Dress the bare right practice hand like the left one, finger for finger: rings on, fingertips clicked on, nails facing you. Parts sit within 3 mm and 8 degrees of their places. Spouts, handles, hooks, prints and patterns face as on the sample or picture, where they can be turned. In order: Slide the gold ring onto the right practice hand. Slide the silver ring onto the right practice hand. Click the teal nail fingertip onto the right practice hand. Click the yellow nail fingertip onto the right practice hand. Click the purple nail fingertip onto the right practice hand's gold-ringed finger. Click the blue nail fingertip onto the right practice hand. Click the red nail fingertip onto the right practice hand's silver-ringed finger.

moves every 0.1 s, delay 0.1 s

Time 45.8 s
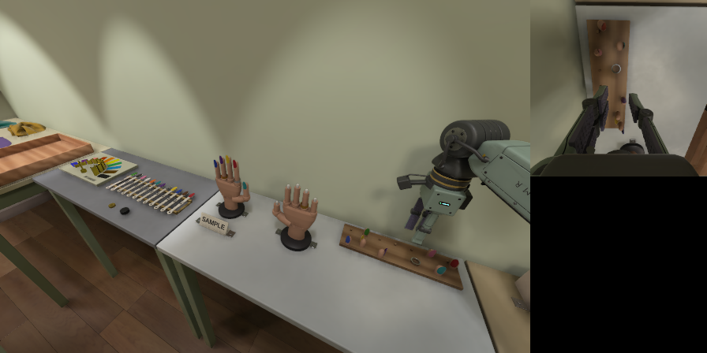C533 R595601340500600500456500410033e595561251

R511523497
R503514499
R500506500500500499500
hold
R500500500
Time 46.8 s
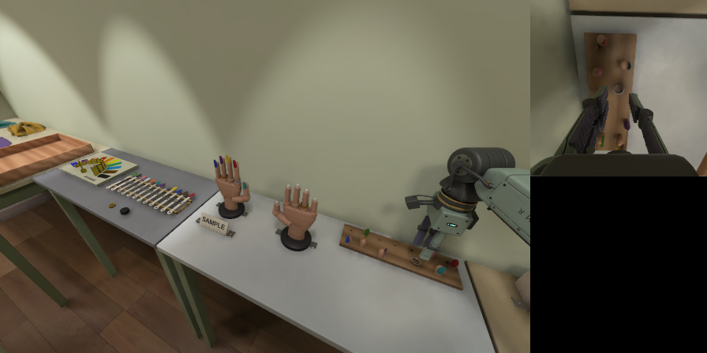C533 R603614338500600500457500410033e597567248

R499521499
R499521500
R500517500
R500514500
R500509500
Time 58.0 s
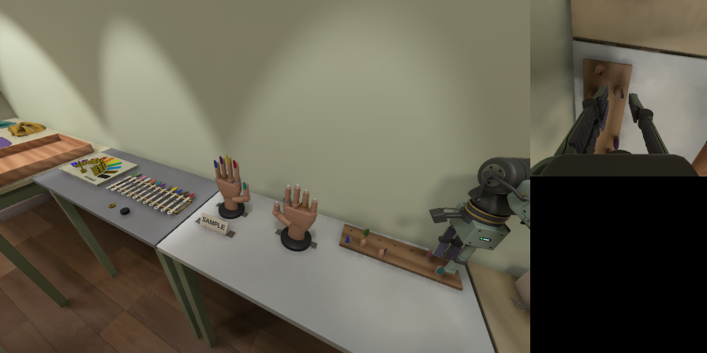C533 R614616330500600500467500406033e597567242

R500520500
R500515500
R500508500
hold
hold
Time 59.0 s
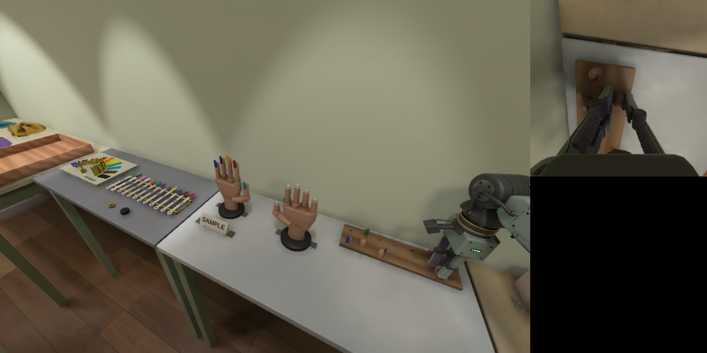C533 R614624330500600500467500406018e598572241

hold
hold
hold
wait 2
R500493500
R500486500
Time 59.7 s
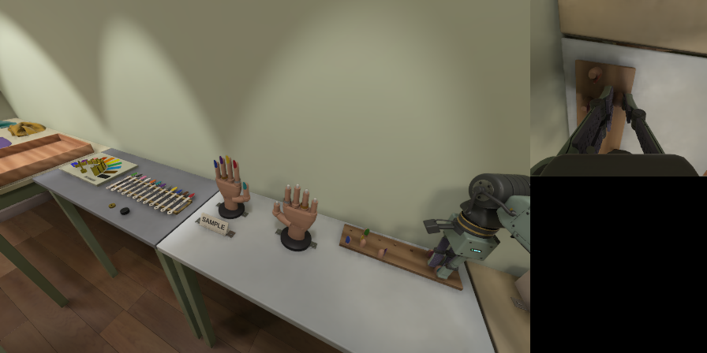C533 R614624330500600500467500406017e598572241

R499474500
R497466501
R487460505
R475462509
R462469514
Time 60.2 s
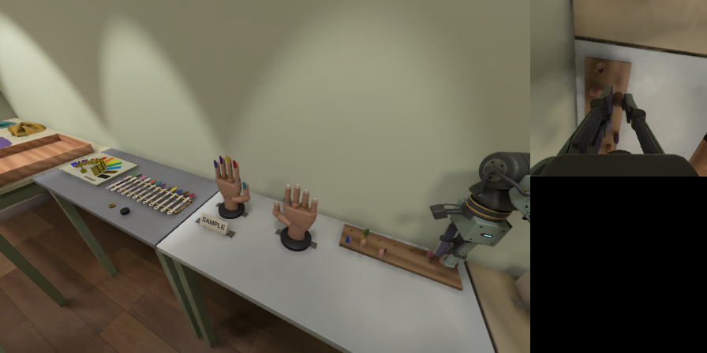C533 R613612330500600500467500406017e596565242

R454475517
R451478518
R451479518
R450478519
R451479519
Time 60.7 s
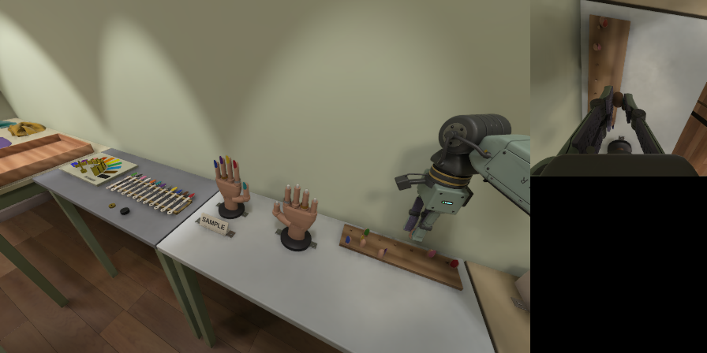C533 R589597338501600500467500406017e593556250

R451479518
R451479518
R451478518
R452479518
R450478518500499501500
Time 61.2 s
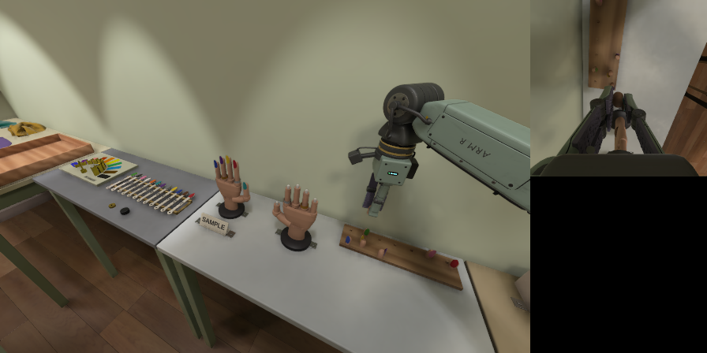C533 R564586348501600500467500406017e588548263

R451479518
R451479519e480490535
R451479519e480496537
R450481518e477495536
R450485518
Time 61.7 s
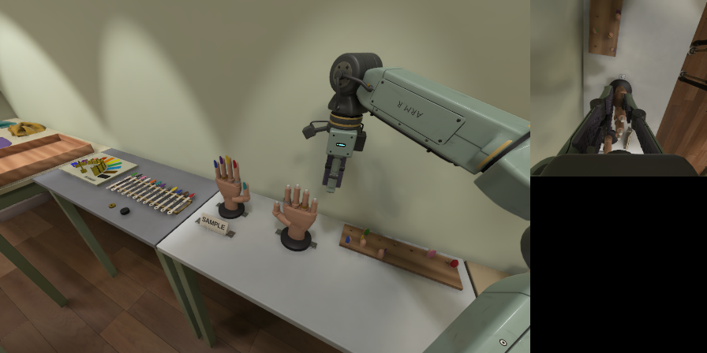C533 R539575357500600500467500405017e578542280

R448489519
R449495519
R456505517e478507532
R466514513e487516528
R480520508
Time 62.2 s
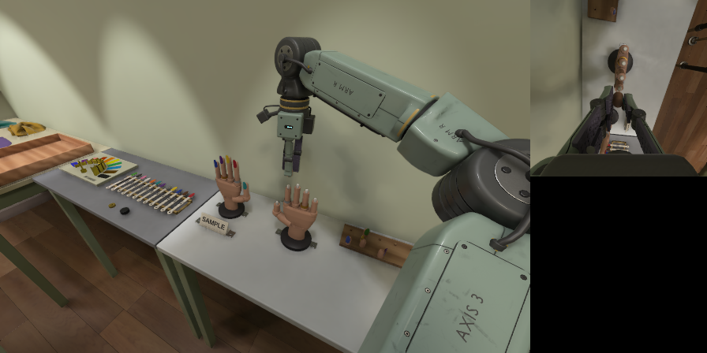C533 R514570366500600500467500405017e564539297

R491521503
R498520500
R500520500
R500519500
R501518500
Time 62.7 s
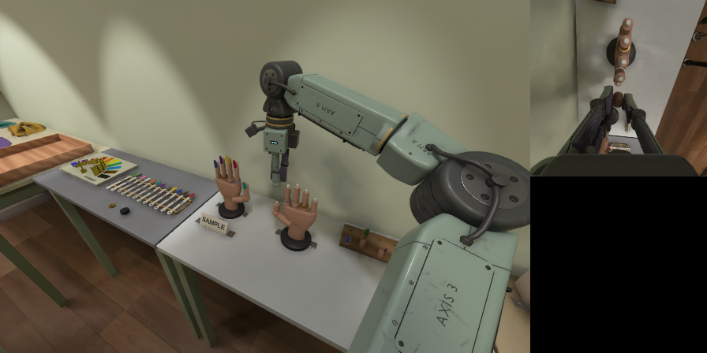C533 R508581368500600500468500405017e564545302

R501518500
R500518500
R500516500
R500513500
R500508500
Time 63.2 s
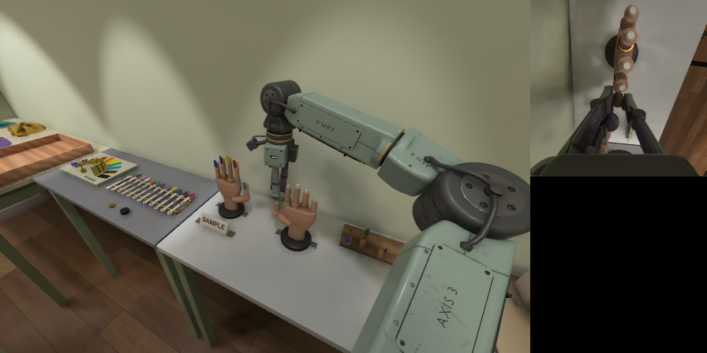C533 R508590368500600500468500405017e566549302

hold
hold
hold
R500504500500501500500
R500508500500502500500
R501511500
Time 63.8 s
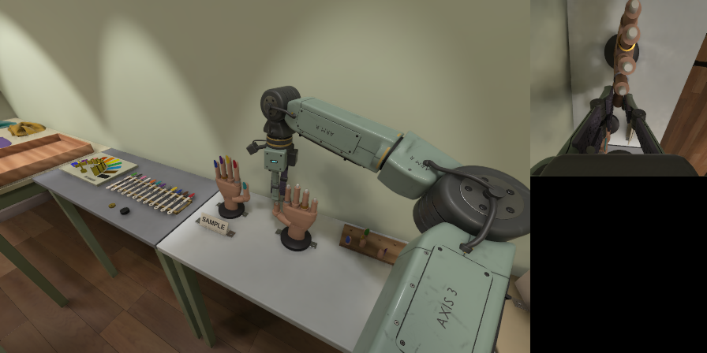C533 R508592368500600500467500406017e567550302

R500510500
R500510500
R500510500
R500513500
R500515500
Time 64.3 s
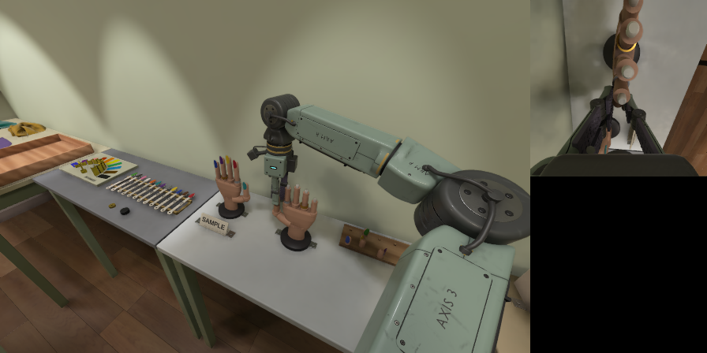C533 R508596368500600500466500406017e568552302

R499514501
hold
hold
R499507500
R499505500
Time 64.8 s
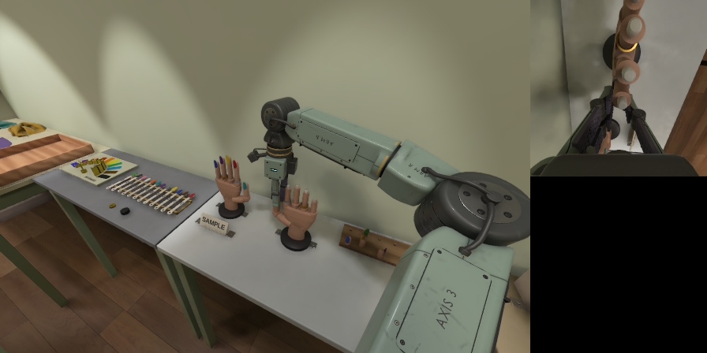C533 R508598368500600500466500406017e568553302

R499502500
R499500500
R499499500
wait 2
R499499500500500500516
hold
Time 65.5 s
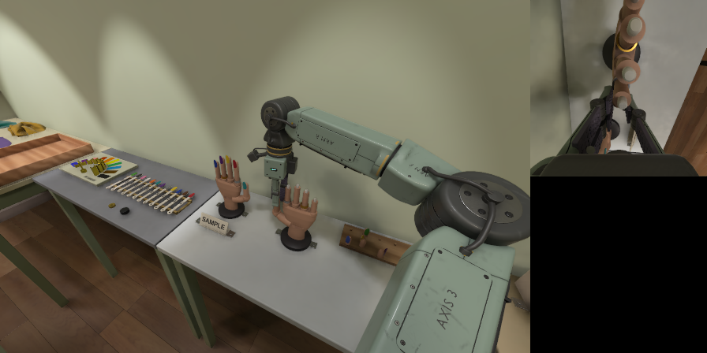C533 R508598368500600500466500406017e568552302

hold
hold
hold
hold
R501497500
R501491500
